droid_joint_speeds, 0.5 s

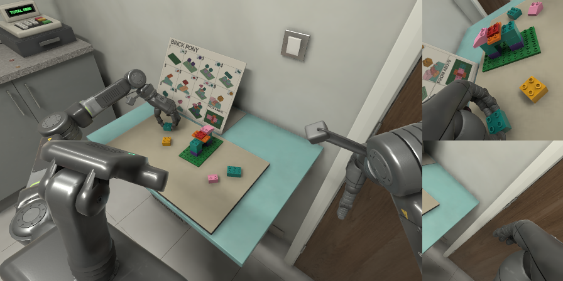R joints 147 65 -79 105 -82 106 -138, 421 -317 295, 0 0 -100, 100 0 0, 96, tips 15 -12 123, 21 106 124, 4 106 125, -13 107 122, -28 104 102. L joints 105 53 -81 66 117 -78 -55, 611 324 40, 0 0 -100, -39 92 0, 28, tips 15 -24 124, 24 -67 125, 6 -66 125, -10 -40 65, -21 -39 59. Torso joints 146. Base. Camera 58 -241 681, 61 39 -69, 53 -85 -1

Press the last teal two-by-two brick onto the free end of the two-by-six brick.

[0.00, 0.00, 0.00, 0.00, 0.00, 0.00, 0.00, 0.00, 0.000, 0.000, 0.000, 0.000, 0.000, 0.000, 0.000, 0.000, 0.000, 0.000, 0.000, 0.000, 0.000, 0.000, 0.000, 0.22, -0.17, 0.05, 0.12, 0.09, -0.24, 0.12, 0.89, 0.004, -0.024, -0.009, -0.003, 0.016, -0.005, -0.002, 0.016, -0.005, 0.000, 0.000, -0.008, 0.002, -0.002, -0.004, 0.001, 0.000, 0.000, 0.000]
